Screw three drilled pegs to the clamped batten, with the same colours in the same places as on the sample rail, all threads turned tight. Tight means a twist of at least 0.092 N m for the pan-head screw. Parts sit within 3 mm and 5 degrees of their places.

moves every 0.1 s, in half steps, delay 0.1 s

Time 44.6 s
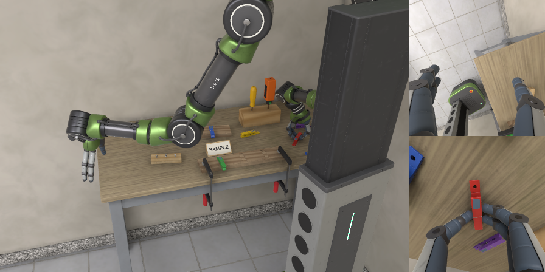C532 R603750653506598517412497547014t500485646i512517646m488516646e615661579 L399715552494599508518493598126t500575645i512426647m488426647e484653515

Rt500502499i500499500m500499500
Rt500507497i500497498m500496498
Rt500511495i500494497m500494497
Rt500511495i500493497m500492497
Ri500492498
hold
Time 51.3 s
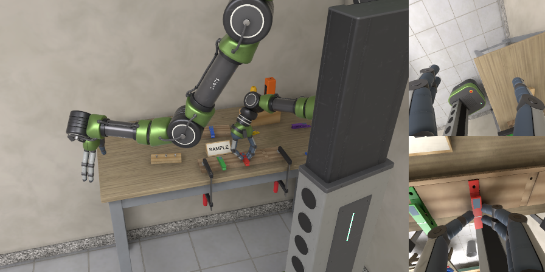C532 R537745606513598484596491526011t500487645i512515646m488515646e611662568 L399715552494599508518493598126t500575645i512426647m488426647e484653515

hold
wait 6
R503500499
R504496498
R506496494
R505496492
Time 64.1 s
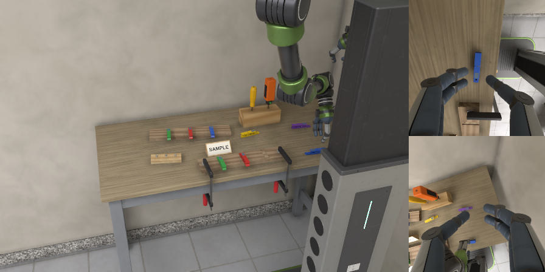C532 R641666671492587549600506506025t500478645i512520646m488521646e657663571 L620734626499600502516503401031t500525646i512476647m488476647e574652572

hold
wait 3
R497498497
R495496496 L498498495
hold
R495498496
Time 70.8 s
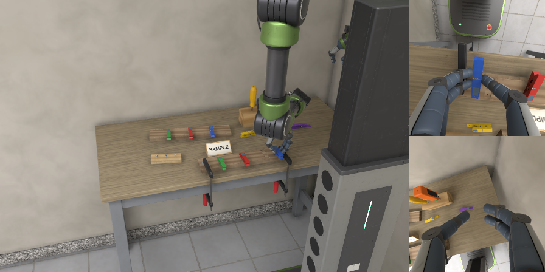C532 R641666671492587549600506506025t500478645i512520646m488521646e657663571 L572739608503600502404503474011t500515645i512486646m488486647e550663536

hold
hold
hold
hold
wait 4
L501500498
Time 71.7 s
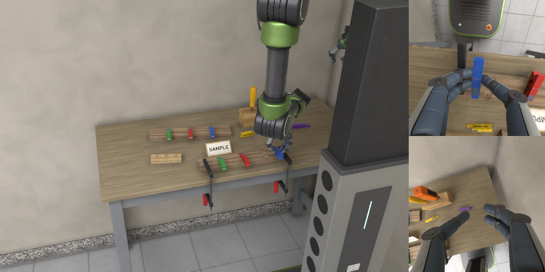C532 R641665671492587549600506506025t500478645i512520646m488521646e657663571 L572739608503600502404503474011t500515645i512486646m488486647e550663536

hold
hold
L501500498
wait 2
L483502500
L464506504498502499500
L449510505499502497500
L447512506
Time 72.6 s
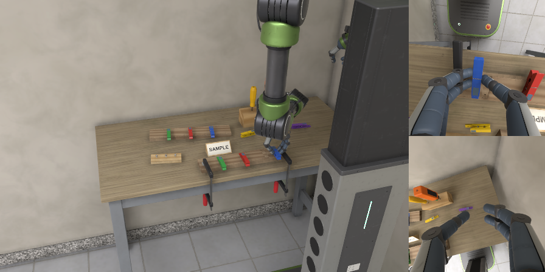C532 R641665671492587549600506506025t500478645i512520646m488521646e657663571 L569740608503600501403503474011t500515645i512486646m488486647e550663536

L458518504
L475520504501500498500
L489520500
L496516499
L499512497
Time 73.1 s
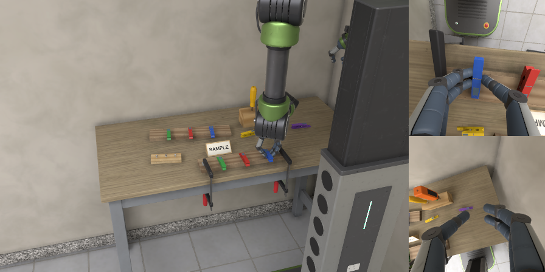C532 R641665671492587549600506506025t500478645i512520646m488521646e657663571 L562744609505600501403505474011t500515645i512486646m488486647e550663535

L499508497
L500504500
L501502503
L500502504
L500502504
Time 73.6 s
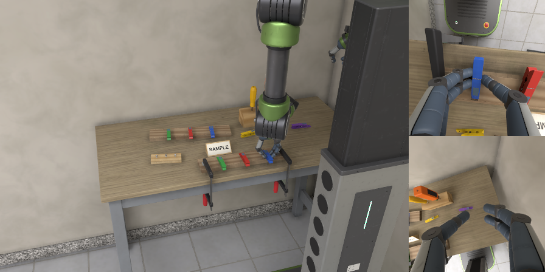C532 R641665671492587549600506506025t500478645i512520646m488521646e657663571 L562746610505600501403505474011t500515645i512486646m488486646e550663535

L500502504
hold
L501500503
L501498503
L500500504
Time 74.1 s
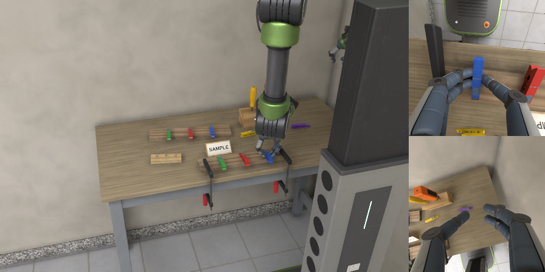C532 R641665671492587549600506506025t500478645i512520646m488521646e657663571 L562746611505600501403505474011t500515645i512486646m488486647e550663537

L499500504
L499500504
L497500503t500491497m500509496
hold
hold
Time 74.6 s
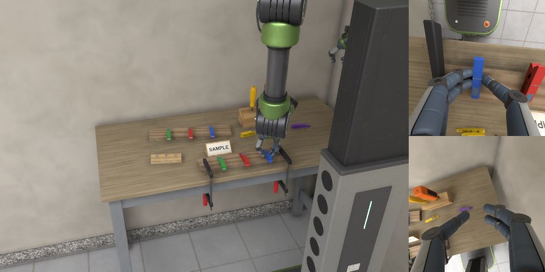C532 R641665671492587549600506506025t500478645i512520646m488521646e657663571 L562746612505600501403505474011t500515645i512486646m488487646e551663537

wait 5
Lt500495499i500504499m500504499
Lt500499500i500501500m500501500
Lt500501500i500498500m500498500
Lt500503500i500497500m500497500
Lt500504500i500496500m500496500
Lt500504500i500496500m500496500
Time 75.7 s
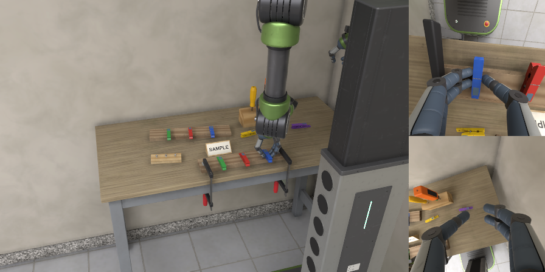C532 R641665671492587549600506506025t500478645i512520646m488521646e657663571 L562746612505600501403505474015t500517646i512484647m488484646e551663538

hold
Lt500503500
hold
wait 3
L501480498t500499500i500501500m500501500
L496458499502500501500t500495499i500504499m500504499
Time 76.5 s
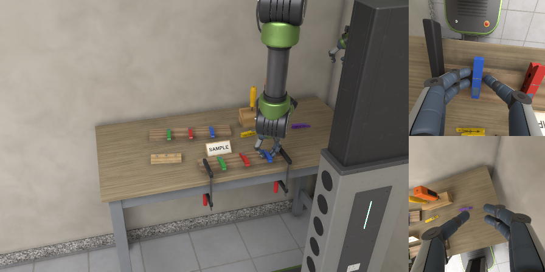C532 R641665671492587549600506506025t500478645i512520646m488521646e657663571 L562746612505600501403505474023t500521645i512481647m488481647e551663538

L475442497515494501500t500491497i500507498m500507498
L448438496528488500500t500489496i500509497m500508497
L415446494542482503500t500501500i500500501m500500501
L389458495550478508500t500505503i500496502m500496502
L373470498551474513500t500506503i500495502
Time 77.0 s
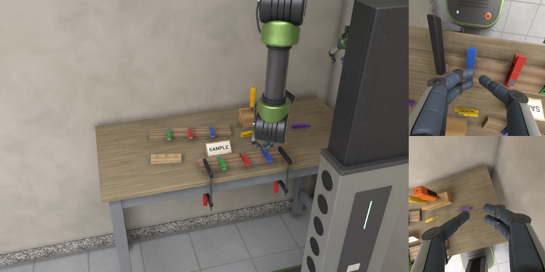C532 R641666671492587549600506506025t500478645i512520646m488521646e657663571 L555736612504599514405508470007t500512642i512488645m488487645e548663527

L368480500548470516500
L365488501539468517500t500501500m500499500
L364494503530466517500
L364498505518466515500
L364500505509464510500
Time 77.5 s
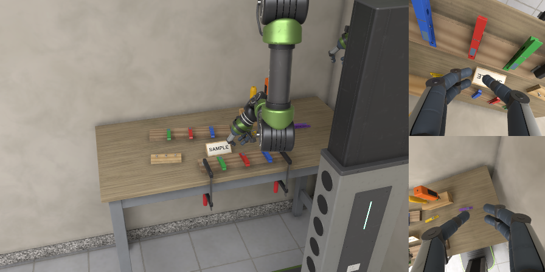C532 R640665671492587549600506506025t500478645i512520646m488521646e657663571 L527732613489590543412511454018t500518645i512483647m488483647e550661513

L361504506500464504500
L361506506492464499500
L361510508484466492500
L361512508476468485500
L360516510470470476500
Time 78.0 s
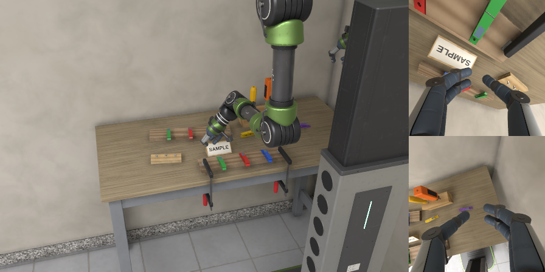C532 R641665671492587549600506506025t500478645i512520646m488521646e657663571 L498733615477589538426509433018t500519645i512483647m488483647e554663526

L362518509466472470500
L375518509465476468500
L393518507467482468500
L413518504473486471500
R501498496 L435516502479488475500
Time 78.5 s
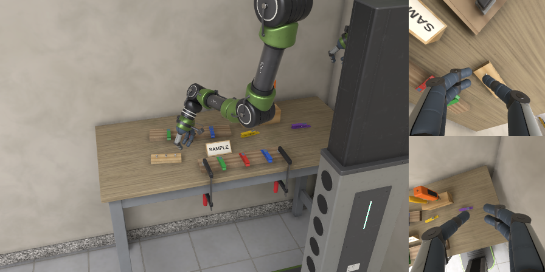C532 R640665671492587549600506506025t500478645i512520646m488521646e657663571 L471737616491599513441505419018t500519645i512483647m488483647e536660555

L460510500487492484500
hold
L496500499496498499500
hold
hold
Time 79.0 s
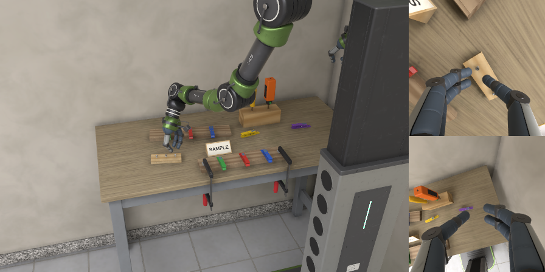C532 R640665671492587549600506506025t500478645i512520646m488521646e657663571 L463740616502600503446504416018t500519645i512483647m488483647e523654567

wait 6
L503498499
hold
L503498499
hold
hold
L503512499
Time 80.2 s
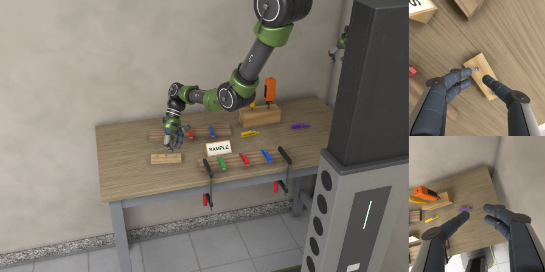C532 R640665671492587549600506506025t500478645i512520646m488521646e657663571 L463740617502600503447503415018t500519645i512483647m488483647e523654567

L501526498
L501532498503500499500
L501528498
L501524498
L501518498500500500500
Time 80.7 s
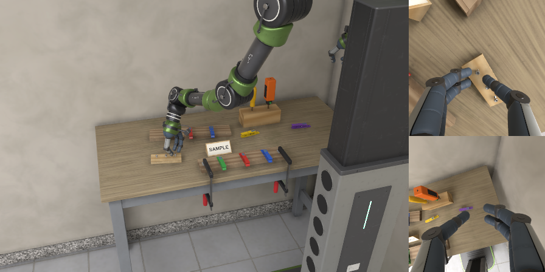C532 R640665671492587549600506506025t500478645i512520646m488521646e657663571 L463745617502600503447504416018t500519645i512483647m488483647e522652569

L501512498
hold
L503500499
hold
hold
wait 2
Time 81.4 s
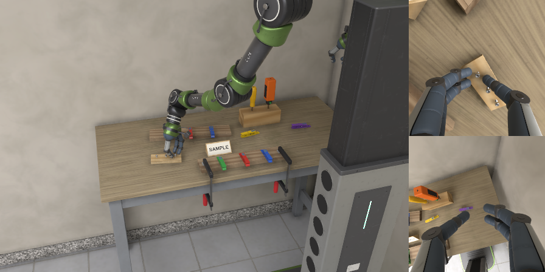C532 R640665671492587549600506506025t500478645i512520646m488521646e657663571 L463747617502600503447504416018t500519645i512483647m488483647e521652570

hold
L501500498
hold
hold
L501498498
hold
hold
L500498496
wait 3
Lt500497500i500505500m500504500
Lt500496500m500505500
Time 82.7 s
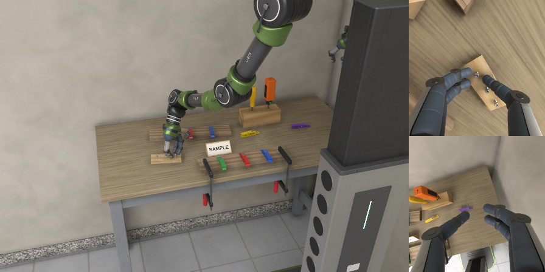C532 R640665671492587549600506506025t500478645i512520646m488521646e657663571 L463747616502600503447504416018t500518645i512483647m488483647e521652570

Lt500496500i500505500m500505500
Lt500496500i500506500m500505500
Lt500496500i500505500m500505500
Lt500496500i500506500m500505500
Lt500496500i500506500m500505500
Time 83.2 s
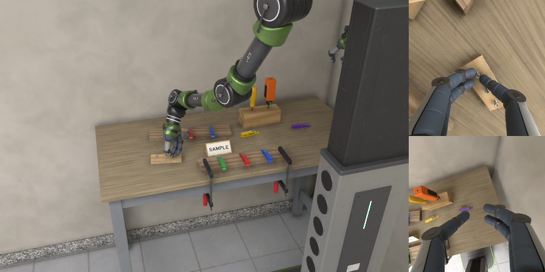C532 R640665671492587549600506506025t500478645i512520646m488521646e657663571 L463747616502600503447504416005t500513645i512490647m488490647e521652570

Lt500501500i500501499m500505500
Lt500498499i500503498m500502499
Lt500496498i500505497m500502498
Lt500495498
Lt500495498m500501499
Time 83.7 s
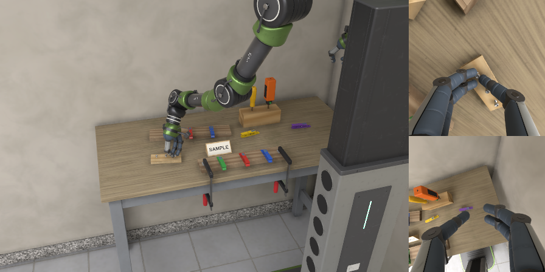C532 R640665671492587549600506506025t500478645i512520646m488521646e657663571 L463747616502600503447504416001t500511645i512492647m488495645e521652570

hold
Li500505498
Lt500497499
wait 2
Lt500498499i500503499
Lt500499500i500501500
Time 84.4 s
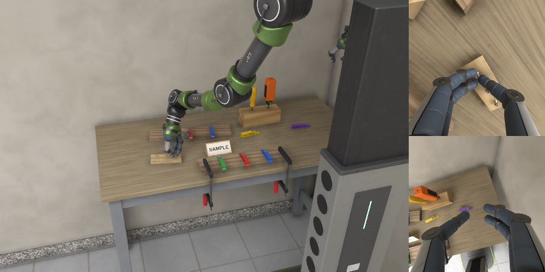C532 R640665671492587549600506506025t500478645i512520646m488521646e657663571 L463747616502600503447504416000t500510645i512492647m488495645e521652570

Lt500502500i500498500m500498500
Lt500503500i500497500m500497500
Lt500504500i500496499m500495500
Lt500507500i500493500m500491501
Lt500505500m500491501
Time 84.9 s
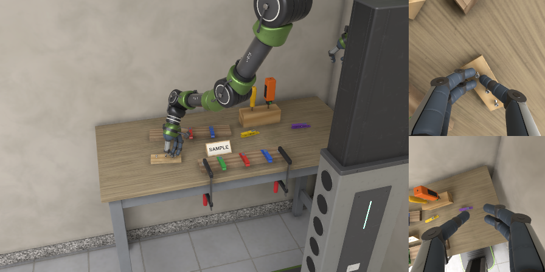C532 R640665671492587549600506506025t500478645i512520646m488521646e657663571 L463747616502600503447504416006t500514645i512488647m488492645e521652570

Lm500492501
Lt500501501i500498500
Lt500501501
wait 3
L498498499
hold
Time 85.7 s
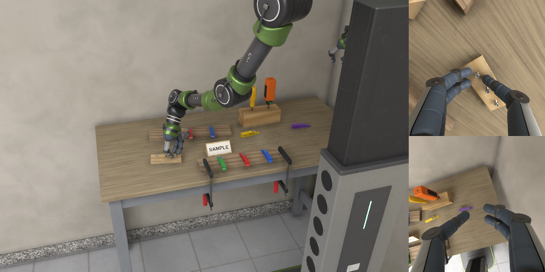C532 R640665671492587549600506506025t500478645i512520646m488521646e657663571 L463747616502600503447504416018t500518646i512483647m488483646e521652570

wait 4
L501500496
hold
hold
hold
Lt500496500i500505500m500503501
Lt500495500i500506500m500504501
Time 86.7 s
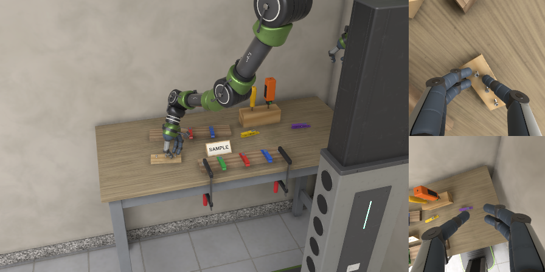C532 R640665671492587549600506506025t500478645i512520646m488521646e657663571 L462747616502600503447504416017t500518645i512483647m488483646e520651570

Lt500495500
Lt500495500i500506500m500506500
Lt500495500i500506500m500506500
Lt500495500i500506500m500506500
Lt500497500i500501499m500506499
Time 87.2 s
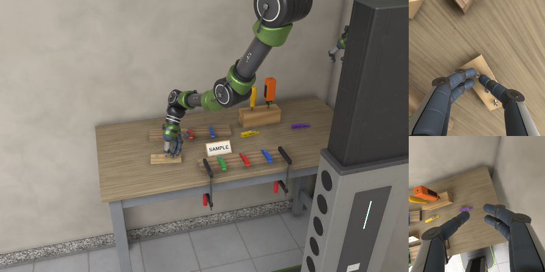C532 R640665671492587549600506506025t500478645i512520646m488521646e657663571 L462747616502600503447504416004t500511646i512490648m488490647e520651570

Lt500498499i500504498m500502499
Lt500495497i500506497m500503498
hold
Li500507498m500502499
Lt500497499
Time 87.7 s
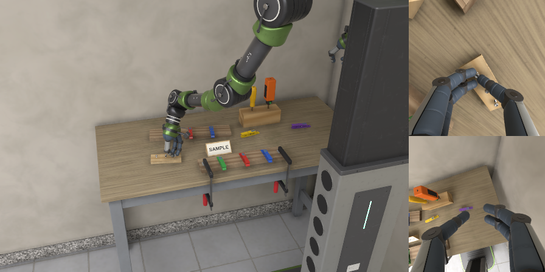C532 R640665671492587549600506506025t500478645i512520646m488521646e657663571 L462747616502600503447504416000t500509645i512490647m488495645e520651570

hold
hold
L503482499
L507464498
L527446502500502500500
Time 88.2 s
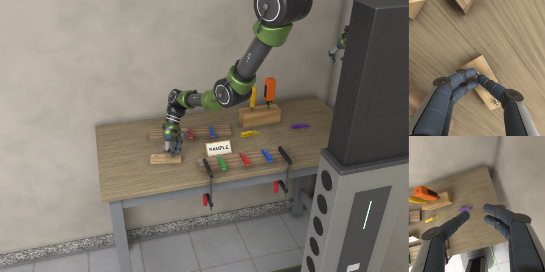C532 R640665671492587549600506506025t500478645i512520646m488521646e657663571 L463746616502600503447504415000t500509645i512491648m488495645e521652570

L552440502500506500500
L586442504500510500500
L611448507500512500500
L627456509500512500500
L633466511500514500500
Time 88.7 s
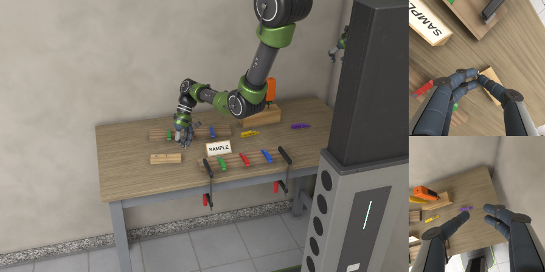C532 R640665671492587549600506506025t500478645i512520646m488521646e657663571 L477735618502600503442504418000t500509645i512491648m488496645e532658561

L635474510500514500500
L635480510501516498500
L635486510501518498500
L635490510501518498500
L635494510501518498500
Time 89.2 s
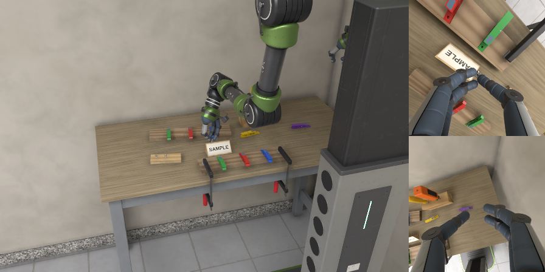C532 R640665671492587549600506506025t500478645i512520646m488521646e657663571 L505730620502600503433503426000t500509645i512491648m488496645e544662552

L635496510501518498500
L635502510499516497500i500507497
L635508510498516499500
L635516510500514500500
L633522509501514498500
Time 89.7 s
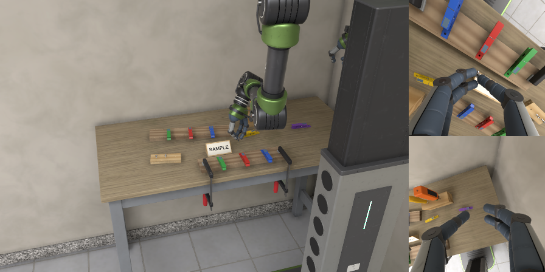C532 R641665671492587549600506506025t500478645i512520646m488521646e657663571 L534730623502600502425503434000t500509645i512491647m488496645e549663547

L624532510501512498500
L610542509501512498500
L577546505501508498500
L546542502
L519530501501502498500
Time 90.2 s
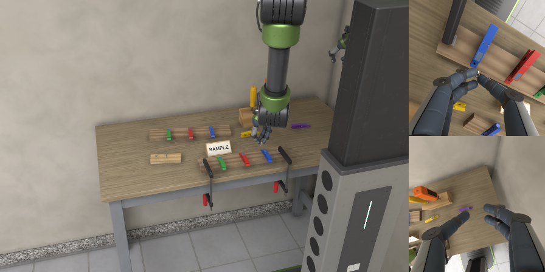C532 R641665671492587549600506506025t500478645i512520646m488521646e657663571 L556738625502600502420503441000t500509645i512491647m488496645e553662551

hold
hold
L499500497
hold
hold
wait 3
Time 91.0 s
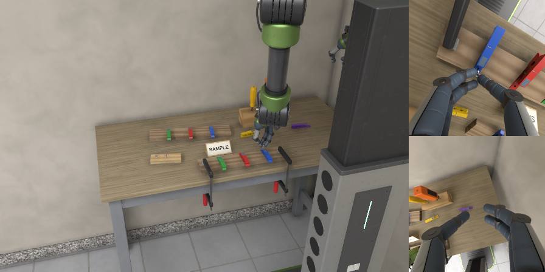C532 R641665671492587549600506506025t500478645i512520646m488521646e657663571 L558741625503600502419503441000t500509645i512491647m488496645e554662552

hold
hold
hold
L499500497
hold
hold
hold
L498498499
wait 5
Lt500497499i500508496
hold
hold
hold
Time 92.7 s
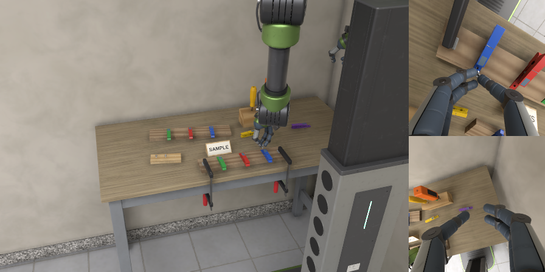C532 R641665671492587549600506506025t500478645i512520646m488521646e657663571 L558741625503600502419503441000t500510645i512492647m488496645e554662552

hold
hold
L501506496
L503512497498502499500
L503514497
L503512499
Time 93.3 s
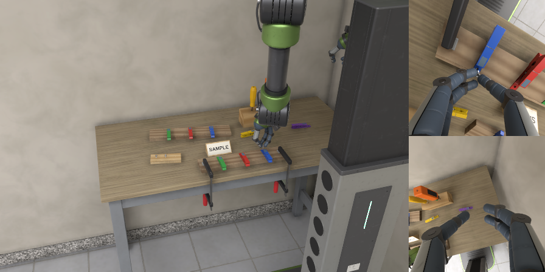C532 R641665671492587549600506506025t500478645i512520646m488521646e657663571 L558742625503600502419503441000t500510645i512492647m488496645e554662552

hold
hold
hold
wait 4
L499502497
L500504496
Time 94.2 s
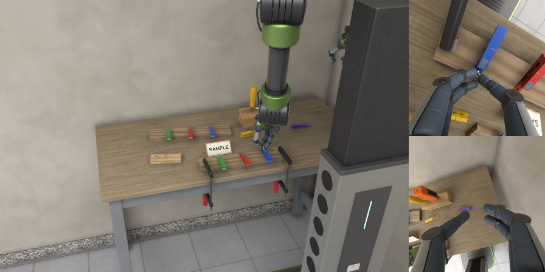C532 R641665671492587549600506506025t500478645i512520646m488521646e657663571 L558743625503600501419503442000t500510645i512492647m488496645e554662553

L500506496
L499506497
L499504497
Lt500497499i500506498m500499500
Lt500498500i500505499
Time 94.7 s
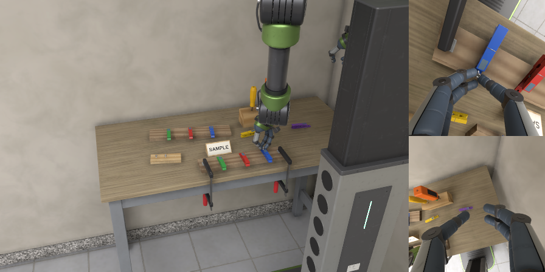C532 R641665671492587549600506506025t500478645i512520646m488521646e657663571 L558745624503600501419503442000t500510645i512492646m488496645e554661553

hold
hold
Lt500498499i500502500
Lt500498499i500501500
Lm500500501
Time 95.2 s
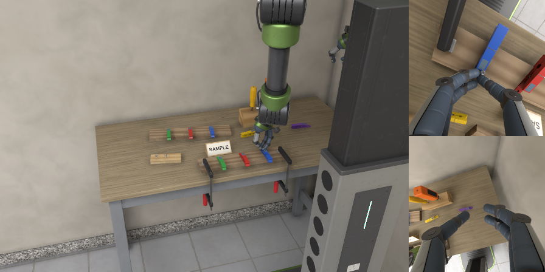C532 R641665671492587549600506506025t500478645i512520646m488521646e657663571 L558745624503600501419503442000t500508645i512496646m488495645e554661553

Lt500498499m500501500
Lt500498499i500501499
Lt500497499i500502499m500502499
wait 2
Lt500499500i500501500m500500501
Lt500500501i500501500
Lt500502500i500498500m500498500
L499498497t500506500i500493500m500494500
Lt500509501i500490501m500491501
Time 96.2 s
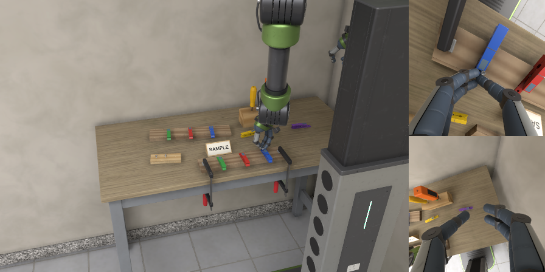C532 R641665671492587549600506506025t500478645i512520646m488521646e657663571 L558745624503600501419503442000t500507645i512495646m488494646e554661553

Li500491501m500492501
hold
L501498498t500502500
hold
hold
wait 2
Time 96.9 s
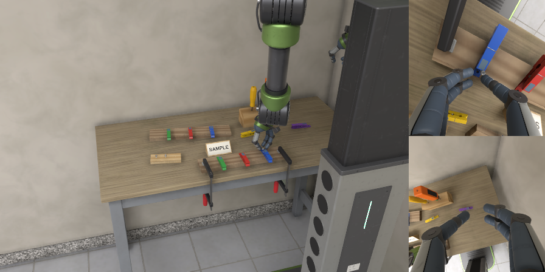C532 R641665671492587549600506506025t500478645i512520646m488521646e657663571 L558744624503600501419503442012t500516645i512486647m488486647e554662553

hold
L499500497500498500500
L495500496503484499500
L492498493503468499500
L492498488503456497500
L492498486503450497500
L492498486503448497500
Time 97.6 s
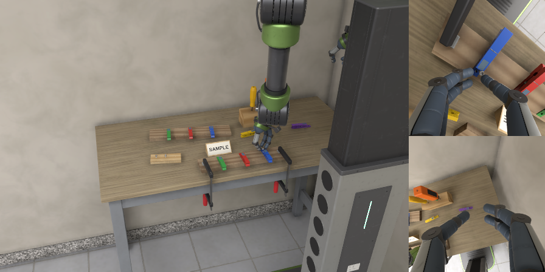C532 R641665671492587549600506506025t500478645i512520646m488521646e657663571 L557744624503600504431505428012t500516645i512486647m488486647e553662553

L494498487505448498500
L496498488505452498500
L500498489503460497500
L502498490501470498500
L501500492501478498500
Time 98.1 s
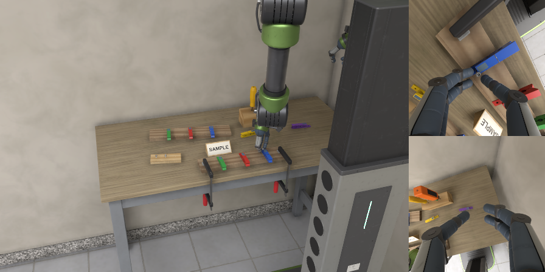C532 R641665671492587549600506506025t500478645i512520646m488521646e657663571 L556744621503600508459508409012t500516645i512486647m488486647e552662551

hold
hold
L501498498
hold
hold
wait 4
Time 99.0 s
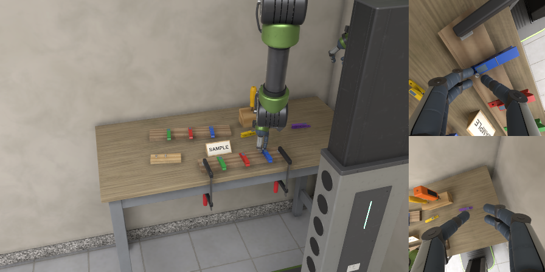C532 R641665671492587549600506506025t500478645i512520646m488521646e657663571 L556744621503600508466509406012t500516645i512486647m488486647e552662551

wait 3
Lt500495500i500506500m500505500
hold
Lt500495500m500505500
Lt500495500i500506500m500506500
Lt500500499i500501499m500505500
Lt500499500i500503499m500501500
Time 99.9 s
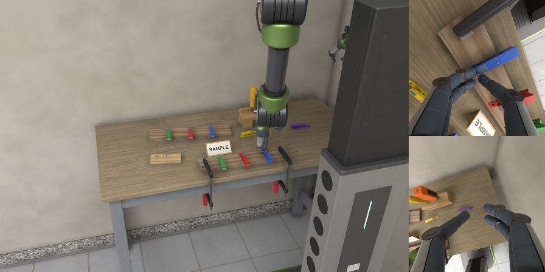C532 R641665671492587549600506506025t500478645i512520646m488521646e657663571 L557744621503600508466509406002t500511646i512490648m488492647e552662551

Lt500496498i500505497m500501498
Lt500494498m500502498
Li500506498
hold
hold
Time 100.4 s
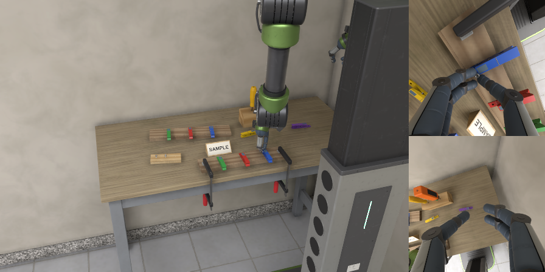C532 R641665671492587549600506506025t500478645i512520646m488521646e657663571 L556744621503600508466509406000t500509645i512490647m488495645e552662551

hold
L500496500
L499494502500506500500
L500494504499514502500
L502492505499524502500
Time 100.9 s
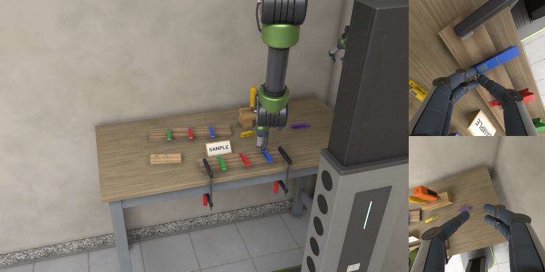C532 R641665671492587549600506506025t500478645i512520646m488521646e657663571 L556744621503600508464509407000t500509645i512490647m488495645e552662551

L502490505497534503500
L504488508497542503500
L505488508497548503500
L505490508497550503500
L504490508497550503500
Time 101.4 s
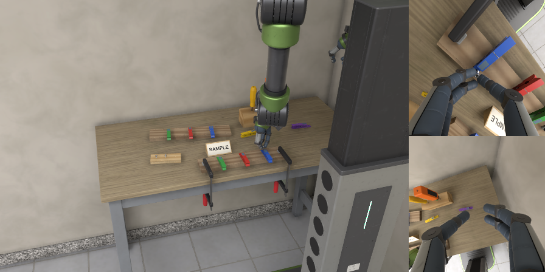C532 R641665671492587549600506506025t500478645i512520646m488521646e657663571 L557742623503600505440506420000t500509645i512490647m488495645e553662552

L504492508497548503500
L502494505497542503500
L503498503497528501500
hold
hold
